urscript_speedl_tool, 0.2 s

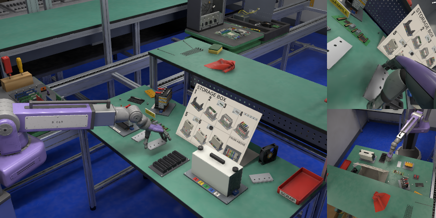R -39 1110 1509, 7 99 -12, 83 1 56, 93, tips 14 -10 122, 22 101 120, 4 103 123, -14 117 113, -30 105 96. Base. Camera 1165, 0 52 86, 100 0 0

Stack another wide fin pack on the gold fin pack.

speedl(in_tool([0.126, -0.010, -0.099, 0.11, 0.01, 0.70]), a=5)
rq_move(30)
set_thumb([0.000, 0.000, 0.000])
set_index([0.000, 0.000, 0.000])
set_middle([0.000, 0.000, 0.000])
set_ring([0.000, 0.000, 0.000])
set_little([0.000, 0.000, 0.000])
set_base([0.000, 0.000, 0.00])
